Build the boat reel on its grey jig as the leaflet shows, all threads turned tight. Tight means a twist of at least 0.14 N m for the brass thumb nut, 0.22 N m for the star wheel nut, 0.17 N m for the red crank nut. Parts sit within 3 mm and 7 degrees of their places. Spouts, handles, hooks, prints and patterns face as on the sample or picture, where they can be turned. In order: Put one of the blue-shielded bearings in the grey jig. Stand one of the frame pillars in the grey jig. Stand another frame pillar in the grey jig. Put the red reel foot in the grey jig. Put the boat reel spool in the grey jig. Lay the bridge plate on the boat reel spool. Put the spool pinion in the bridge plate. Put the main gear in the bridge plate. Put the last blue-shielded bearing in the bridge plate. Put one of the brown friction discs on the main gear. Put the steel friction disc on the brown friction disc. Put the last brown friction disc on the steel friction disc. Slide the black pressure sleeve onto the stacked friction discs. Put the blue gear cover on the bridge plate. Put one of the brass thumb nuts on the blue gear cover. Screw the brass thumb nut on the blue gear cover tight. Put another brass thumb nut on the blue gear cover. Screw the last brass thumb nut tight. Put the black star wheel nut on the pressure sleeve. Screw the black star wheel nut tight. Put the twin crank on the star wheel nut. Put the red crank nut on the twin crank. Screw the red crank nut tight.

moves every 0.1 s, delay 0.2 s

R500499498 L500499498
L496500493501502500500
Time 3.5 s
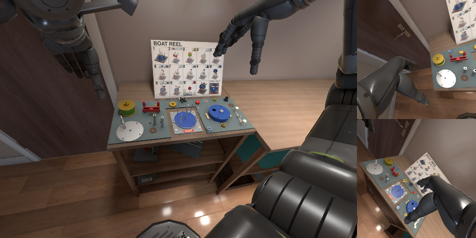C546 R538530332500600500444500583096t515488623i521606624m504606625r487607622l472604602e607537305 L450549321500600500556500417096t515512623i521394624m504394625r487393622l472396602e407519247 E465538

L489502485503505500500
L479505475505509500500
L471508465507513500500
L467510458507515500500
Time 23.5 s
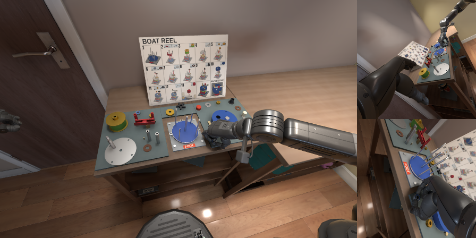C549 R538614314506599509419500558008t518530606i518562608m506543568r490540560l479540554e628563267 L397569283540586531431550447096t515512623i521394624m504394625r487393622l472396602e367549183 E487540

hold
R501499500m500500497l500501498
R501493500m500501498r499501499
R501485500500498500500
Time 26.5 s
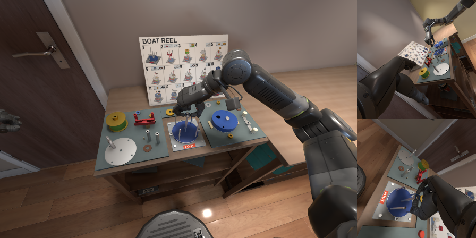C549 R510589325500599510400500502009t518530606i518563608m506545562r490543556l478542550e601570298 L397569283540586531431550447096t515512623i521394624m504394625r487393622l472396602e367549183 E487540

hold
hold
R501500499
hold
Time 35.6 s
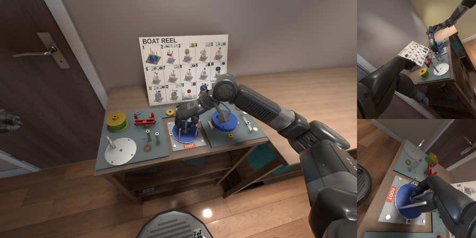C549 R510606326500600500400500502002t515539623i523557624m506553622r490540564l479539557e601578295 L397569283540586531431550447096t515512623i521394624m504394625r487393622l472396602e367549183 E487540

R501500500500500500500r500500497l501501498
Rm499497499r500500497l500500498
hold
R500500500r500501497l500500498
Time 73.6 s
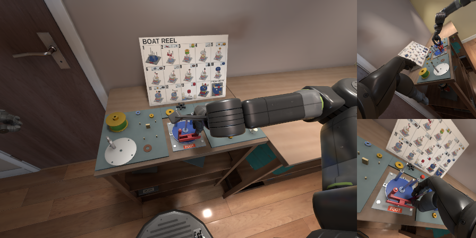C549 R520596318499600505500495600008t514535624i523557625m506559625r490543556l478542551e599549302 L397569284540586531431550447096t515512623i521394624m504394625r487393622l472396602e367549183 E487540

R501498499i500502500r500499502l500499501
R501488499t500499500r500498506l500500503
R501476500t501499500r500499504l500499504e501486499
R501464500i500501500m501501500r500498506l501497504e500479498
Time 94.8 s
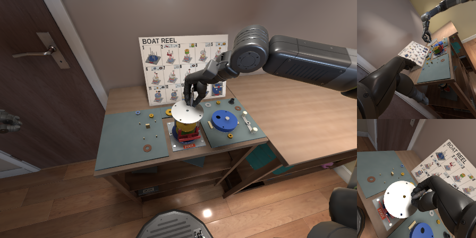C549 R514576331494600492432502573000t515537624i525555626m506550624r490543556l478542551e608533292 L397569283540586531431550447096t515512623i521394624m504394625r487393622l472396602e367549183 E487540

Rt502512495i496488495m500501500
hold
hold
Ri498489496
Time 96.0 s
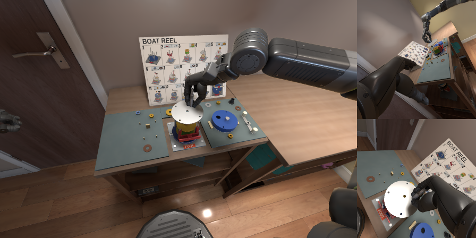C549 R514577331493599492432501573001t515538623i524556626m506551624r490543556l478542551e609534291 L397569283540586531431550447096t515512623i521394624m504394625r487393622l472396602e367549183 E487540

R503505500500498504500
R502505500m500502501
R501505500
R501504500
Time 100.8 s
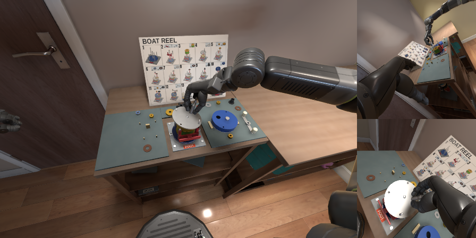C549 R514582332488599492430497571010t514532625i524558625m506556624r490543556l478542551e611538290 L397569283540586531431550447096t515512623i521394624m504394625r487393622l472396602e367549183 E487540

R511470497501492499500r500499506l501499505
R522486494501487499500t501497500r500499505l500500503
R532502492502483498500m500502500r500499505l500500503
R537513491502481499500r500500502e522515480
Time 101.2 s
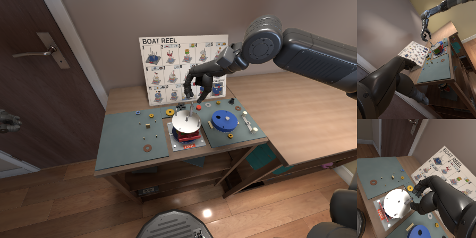C549 R517568331490599492425498566027t514526625i524568625m506567625r490541562l478540556e613536288 L397569283540586531432550447096t515512623i521394624m504394625r487393622l472396602e367549183 E487540

R537520491502480498500r500500502l500500502e521515478
R536523491502480498500
R535526491502479498500l501500501
R534527492502479499500l501499501
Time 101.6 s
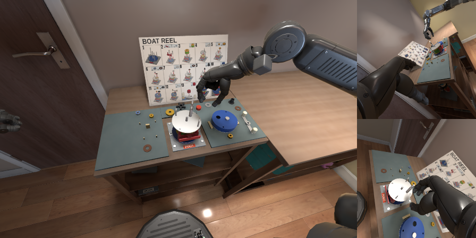C549 R530573328494599492411498545028t515525625i524569625m506568625r490540566l478540558e620542280 L397569283540586531431550447096t515512623i521394624m504394625r487393622l472396602e367549183 E487540

R533528492503479499500
R532529492503479499500
R530530492503479498500
R529531492503479499500
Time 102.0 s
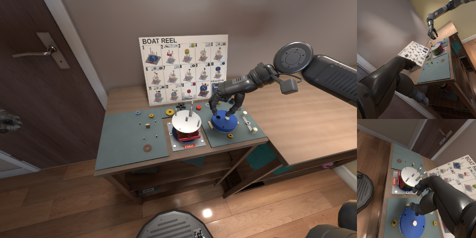C549 R545585324498600495401498516028t515525625i524569625m506568625r490540566l479539560e625548273 L397569283540586531431550447096t515512623i521394624m504394625r487393622l472396602e367549183 E487540

R526532492503480499500
R524534493503480500500
R516530495503484500500
R508525497502488500500
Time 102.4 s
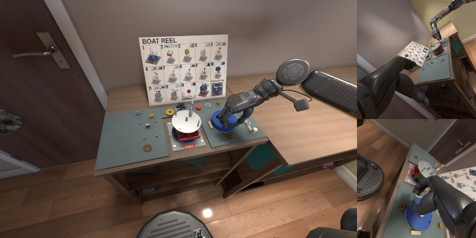C549 R554596321500600498400499492028t515525625i524569625m506568625r490540566l479539560e628551269 L397569283540586531431550447096t515512623i521394624m504394625r487393622l472396602e367549183 E487540

R501515499
R499507500500497500500
hold
R500500500
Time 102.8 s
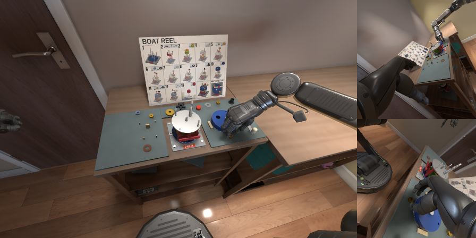C549 R557605321500600500402500478028t515525625i524569625m506568625r490540566l479539560e627552269 L397569283540587531431550447096t515512623i521394624m504394625r487393622l472396602e367549183 E487540

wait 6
R499500500
hold
hold
hold
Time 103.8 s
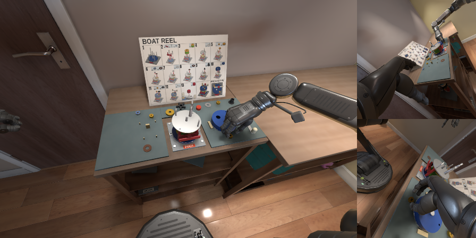C549 R556605321499600500402499478028t515525625i524569625m506568625r490540566l479539560e627552270 L397569283540587531431550447096t515512623i521394624m504394625r487393622l472396602e367549183 E487540

R501504500
R501508500501500499500
R501511500
R500509500
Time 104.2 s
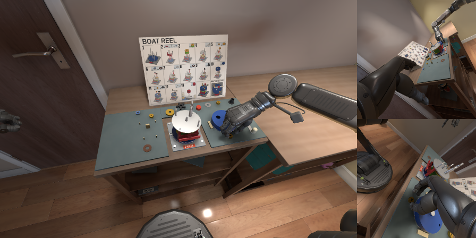C549 R557608321500600500402500478028t515525625i524569625m506568625r490540566l479539560e627553270 L397569283540587531431550447096t515512623i521394624m504394625r487393622l472396602e367549183 E487540

R500506499
hold
hold
hold
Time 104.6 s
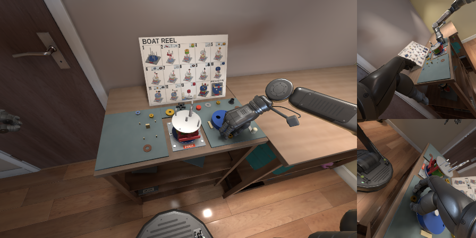C549 R557610321500600501402501478028t515525625i524569625m506568625r490540566l479539560e627553270 L397569283540587531431550447096t515512623i521394624m504394625r487393622l472396602e367549183 E487540

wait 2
R500500500t500506500i500495500m500495500
hold
Rt500506500i500495500m500495500
Rt500506500i500494500m500495500
Rt500506500i500495500m500495500
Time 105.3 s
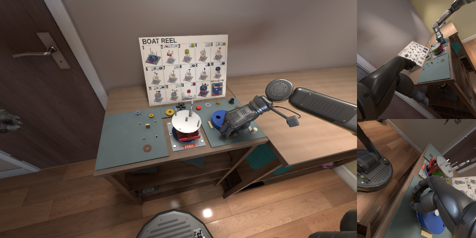C549 R557610321500600501402501478018t515530625i524563626m506563625r490540566l479539560e627553270 L397569284540586531431550447096t515512623i521394624m504394625r487393622l472396602e367549183 E487540

R500500500t500507499i500494500m500495500
Rt500509499i499494500m500495500
Rt500504499i499494500m500495500
Rt500507498i499498499m500498499r500500499
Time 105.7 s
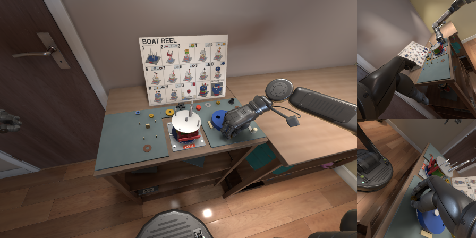C549 R557610321501600501402501478010t515533626i524557626m506558626r490540566l479539560e627553270 L397569284540586531431550447096t515512623i521394624m504394625r487393622l472396602e367549183 E487540

R500500500t500509497i499498498m500498498r500500497l500500497
hold
R500499500r500500497
Ri499496499r500500497l501501498
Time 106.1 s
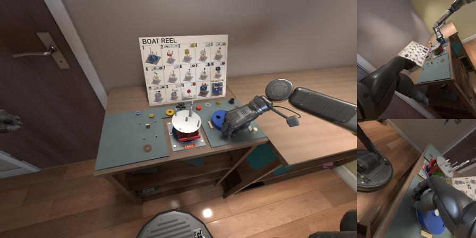C549 R557610321500600501402501478009t515534625i524558626m506558625r490540563l479539557e627553270 L397569283540587531431550447096t515512623i521394624m504394625r487393622l472396602e367549183 E487540

hold
Rt501507498r500501498l500501498
R500498500
R501493500
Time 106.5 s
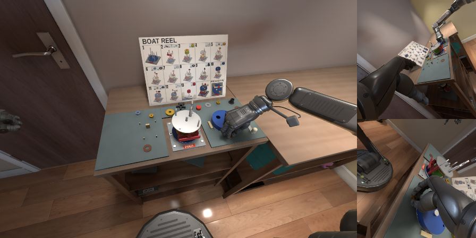C549 R556610321500600501402500478009t515534625i524558626m506559626r490541561l479540555e627553270 L397569283540586531431550447096t515512623i521394624m504394625r487393622l472396602e367549183 E487540

R500487499r499501498l500500499
R497477496
R493469492499499500500
R484462486
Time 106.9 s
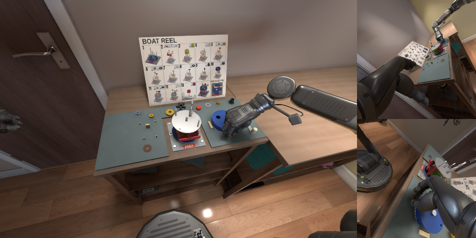C549 R556605320500600501403500478009t515534625i524558626m506559625r490542559l478541554e627552270 L397569283540587531431550447096t515512623i521394624m504394625r487393622l472396602e367549183 E487540

R475459480500498500500
R466460479
R460462482500498500500
R455466491e482487530
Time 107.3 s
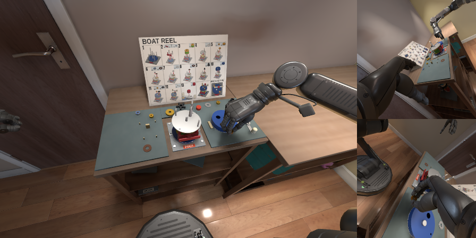C549 R547590314500600501403500476009t515534625i524558626m506559625r490542559l478541554e626550271 L397569284540587531431550447096t515512623i521394624m504394625r487393622l472396602e367549183 E487540

R451469500499498501500e473483538
R450475512e467481541
R449480520500498501500e461485543
R453489527e459489540
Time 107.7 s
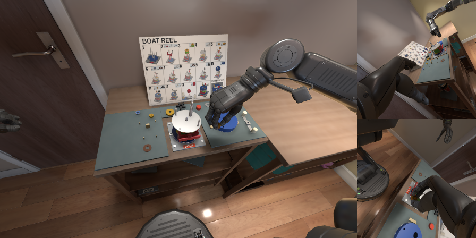C549 R529578313500600500404500474009t515534625i524558626m506559625r490542559l478541554e617544285 L397569284540587531431550447096t515512623i521394624m504394625r487393622l472396602e367549183 E487540

R457496529500498501500e460494535
R468507525
R479515517
R491518508
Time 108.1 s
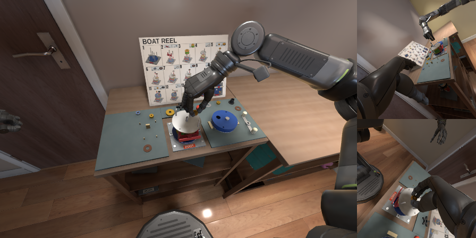C549 R511578324500600499404500471009t515534625i524558626m506559625r490542559l478541554e602541299 L397569283540587531431550447096t515512623i521394624m504394625r487393622l472396602e368549183 E487540

R498516502
R501510499
R502505499
hold
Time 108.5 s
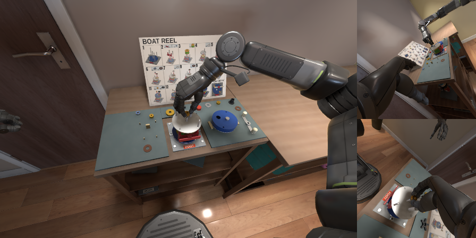C549 R510583326500600500404499472009t515534625i524558626m506559625r490542559l478541554e600544301 L397569284540586531431550447096t515512623i521394624m504394625r487393622l472396602e367549183 E487540

hold
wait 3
Rt501506498m500496498
hold
R502499499
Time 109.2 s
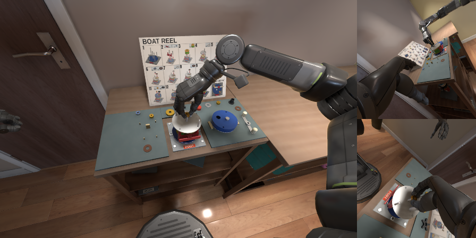C549 R510583326499600500404499472009t515534625i524558626m506558625r490542559l478541554e600544300 L397569284540586531431550447096t515512623i521394624m504394625r487393622l472396602e367549183 E487540

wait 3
R501499499
R501501499
R502502499
R502504499
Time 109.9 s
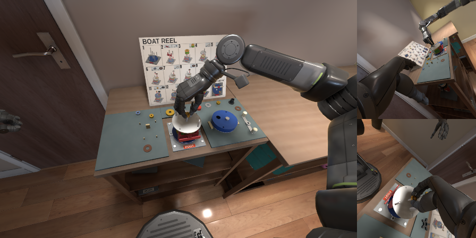C549 R510583325499600500404499472010t515533625i524558626m507558625r490542559l478541554e601544300 L397569284540586531431550447096t515512623i521394624m504394625r487393622l472396602e367549183 E487540

R502504499
R501504499
R501503499
R501502499
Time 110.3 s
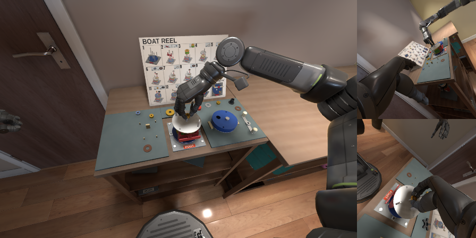C549 R510585325499600500404499472010t515533625i524558626m507558625r490542559l478541554e601545300 L397569284540586531431550447096t515512623i521394624m504394625r487393622l472396602e367549183 E487540

hold
hold
hold
R501504500
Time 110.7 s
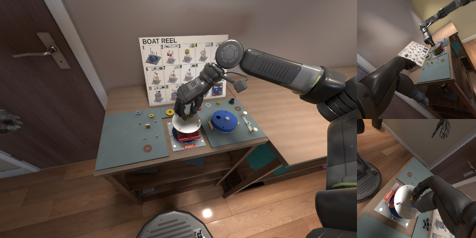C549 R510586325499600500404499472010t515533625i524558626m507558625r490542559l478541554e601545300 L397569284540586531431550447096t515512623i521394624m504394625r487393622l472396602e367549183 E487540

R501510500
R501512499
R501508499
R501503499500500500500
hold
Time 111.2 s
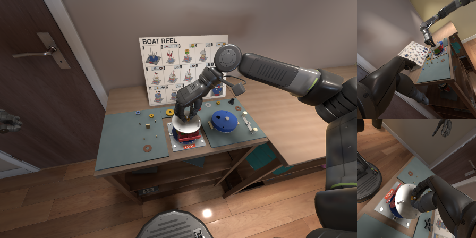C549 R510590325499600500404499472009t515533625i524558626m507558625r490542559l478541554e601547300 L397569284540586531431550447096t515512623i521394624m504394625r487393622l472396602e367549183 E487540

hold
Rt500505499i500497499m500498499
Rt500502500i500499500m500499500
Rt500499500i500501500m500501500
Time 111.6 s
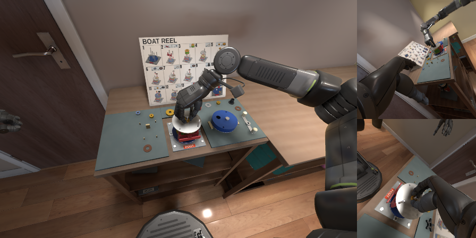C549 R510590325500600500404500472010t515533625i524558626m507558625r490542559l478541554e601547300 L397569284540586531431550447096t515512623i521394624m504394625r487393622l472396602e367549183 E487540

Rt500499500i500502500m500501500
Rt500498500i500502500m500502500
Rt500498500i500503500m500503500
hold
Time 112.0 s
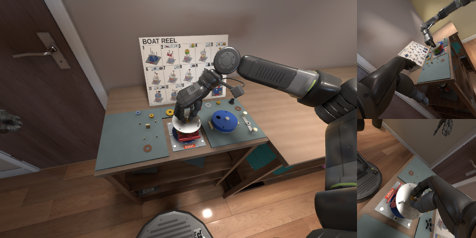C549 R510590325500600500404500472013t515531625i524560626m507560625r490542559l478541554e601547300 L397569284540586531431550447096t515512623i521394624m504394625r487393622l472396602e367549183 E487540

Ri500503500r500500502l500500502
R501498500t500501500i500501500l500500503
R501492500e499492500
R501483500r500500502e499490500
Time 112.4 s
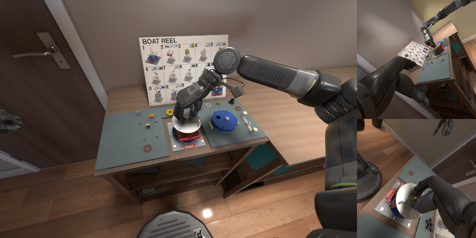C549 R510590325500600500404500472017t515530625i524563626m507562625r490541561l478540556e601547300 L397569284540586531431550447096t515512623i521394624m504394625r487393622l472396602e367549183 E487540

R501472499l500500502e498487500
R501466499r500500502e498489500
R501464499r500500502e497486500
R501468499r500500502l501500501e497487500
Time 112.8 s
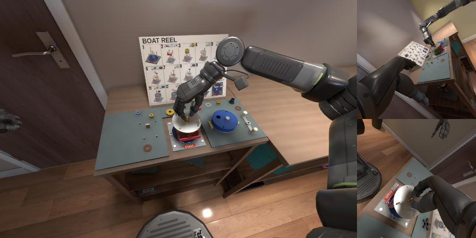C549 R510581325500600500404499472016t515531625i524563626m507562625r490541563l478540558e601543300 L397569283540586531431550447096t515512623i521394624m504394625r487393622l472396602e367549183 E487540

R501475499r500500502
R501483499l501499501
R501491499r500499501
hold
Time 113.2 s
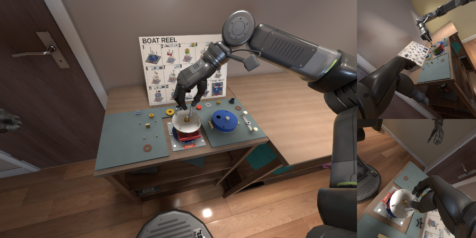C549 R510571325500600500404500472016t515531625i524563626m507562625r490541565l478540559e600539300 L397569283540586531431550447096t515512623i521394624m504394625r487393622l472396602e367549183 E487540

Rr500499501
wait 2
Rt500499500i500502500
Rt500490501i499513502m499493494
Rt500475502i497528502m498482476
Rt500464499i493535499m499481459
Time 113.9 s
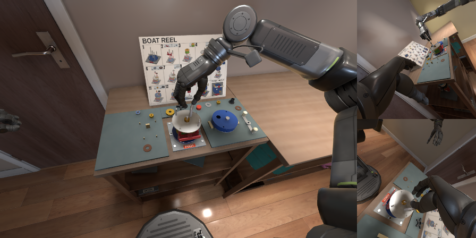C549 R510570325500600500404500472017t515530625i524564626m507562625r490540566l479539559e599538300 L397569283540586531431550447096t515512623i521394624m504394625r487393622l472396602e367549183 E487540

Rt500467497i494529496m500491460
Ri497515496m500501478
Ri497506498m501500493
Rm501500496
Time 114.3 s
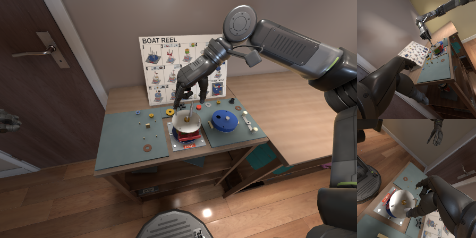C549 R510570325500600500404500472068t515491624i517604625m505544578r490540566l479539559e599538300 L397569283540586531431550447096t515512623i521394624m504394625r487393622l472396602e367549183 E487540

hold
hold
hold
hold
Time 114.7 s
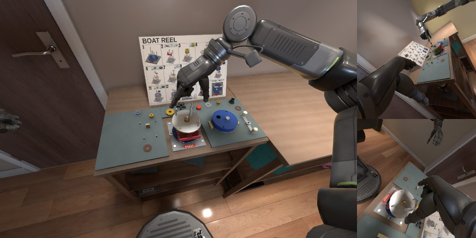C549 R510570325500600500404500472071t515488623i515605624m506544574r490540566l479539559e599538300 L397569283540586531431550447096t515512623i521394624m504394625r487393622l472396602e367549183 E487540

R497495507499504500500t500504501i500499500
R492492515498508500500t501513502i500494502
R485499526497513499500t501515501i500489501
R480512533496517499500t500514495i500489500
R478524537495520499500t500512489i500491497e477502513
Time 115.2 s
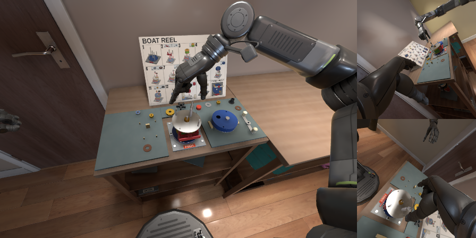C549 R507569330500600497402499481056t515499624i515598626m506544574r490540566l479539559e596537302 L397569283540586531431550447096t515512623i521394624m504394625r487393622l472396602e367549183 E487540

R479531537495521500500t500512484i500490489
R481536534495522500500t500505491i501489483
R484541529495522501500t499502495i500493489
R487545524495522501500t500505497i500500503m500500499r500500499
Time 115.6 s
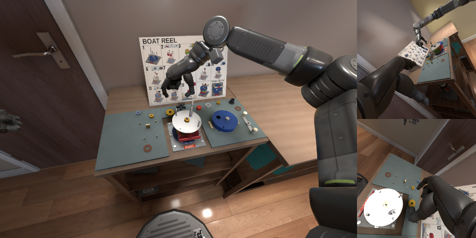C549 R499581344499599490400500508033t516514610i516581615m506544574r490540566l479539559e588540307 L397569283540586531431550447096t515512623i521394624m504394625r487393622l472396602e367549183 E487540

R490548519495521502500t500502497i499501500m500500501r501500500e493516505
R494549514496520502500t500501500i500497497m500500501r501500500e496515503
R496546509496519502500t500504501i501492494m500500498r500500498l500500498e498514502
R498536504497515502500t500499499i500500496m500500499r499500500l500500501e500512501
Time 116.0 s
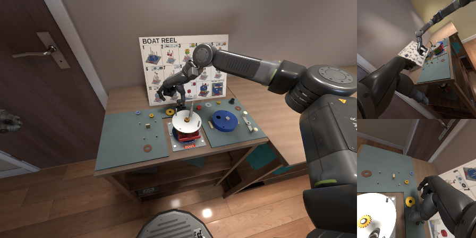C549 R494601353493598483407500538029t515516608i515578611m506543575r491540566l479539559e584546309 L397569283540586531431550447096t515512623i521394624m504394625r487393622l472396602e367549183 E487540

R500526501498510501500t501502498i500500501l501500500
R501512500t501497499i500503499m500500501l500500501
R502505500t500498500m500500501
hold
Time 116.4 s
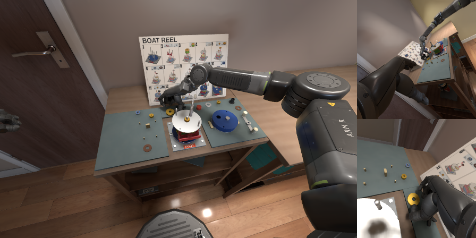C549 R493610353490598481413501549028t516518607i516577609m506543573r490540566l479539559e584550309 L397569283540586531431550447096t515512623i521394624m504394625r487393622l472396602e368549183 E487540

hold
R501499499
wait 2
R500504499
R500508499
R501510500500501501500
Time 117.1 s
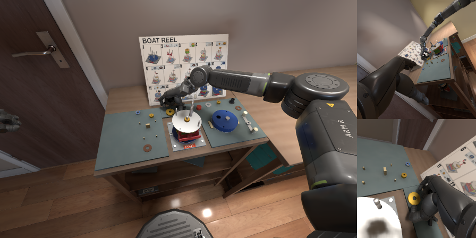C549 R493610353490598482413500548030t516515607i516578608m506543574r490540566l478539559e584550309 L397569283540586531431550447096t515512623i521394624m504394625r487393622l472396602e368549183 E487540

R501508500
R501505500
R501502499
hold
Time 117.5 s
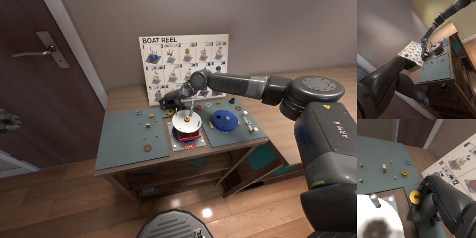C549 R493614353489598482413500549030t516515607i516578608m506543574r490540566l478539559e584552310 L397569283540586531431550447096t515512623i521394624m504394625r487393622l472396602e367549183 E487540

hold
Rt501505500i501495500
R501500499
Ri500495500
Rt500504500i500495500
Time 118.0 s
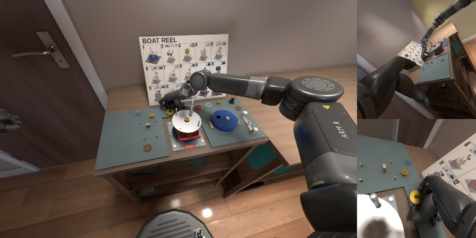C549 R493614353489598482413500549026t517518607i517574608m506543574r490540566l478539559e584552310 L397569283540586531431550447096t515512623i521394624m504394625r487393622l472396602e367549183 E487540

Rt500504500i500495500
Ri501495500
Rt499500499i500499499
Rt500502499i501497498m500500498r500500499l501500499
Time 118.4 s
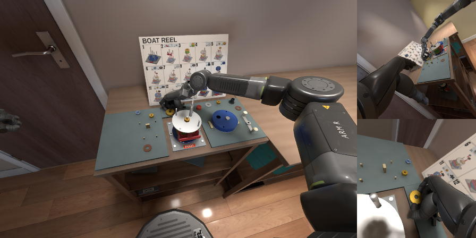C549 R493614353489598482413500549021t517520607i517570608m506543574r490540566l478539559e584552310 L397569283540586531431550447096t515512623i521394624m504394625r487393622l472396602e367549183 E487540

Rt500505498i501494497m500500497r500500497l501500497
Rm500500497
Rt501507498i501493498m500500497r500500497l501500497
Ri501492498m500500497r500500497
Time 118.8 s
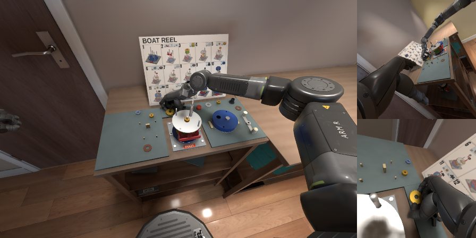C549 R493614353489598482413500549020t517521606i517570607m506544571r490540563l479539557e584552310 L397569283540586531431550447096t515512623i521394624m504394625r487393622l472396602e367549183 E487540

Rt500505499i501493498m500500497l501501498
Rt500502499i501495499m500500497r500501497l500500498
R501500499i501496499m500500497l500500498
Rm500501498l500501499
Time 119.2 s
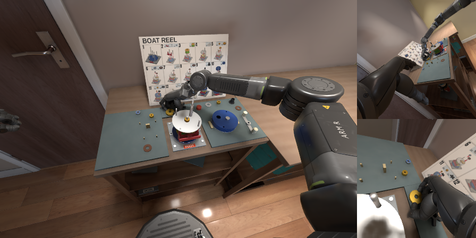C549 R493614353489598482413500549020t517522607i517570608m506544567r490540560l479540554e584552310 L397569283540586531431550447096t515512623i521394624m504394625r487393622l472396602e368549183 E487540

R501501499r500502499
hold
Ri500495498r500501500
Ri500494498
Rt500503499m500500499r500500499l500500499
Rt499504499i501493498m500500498r500501498
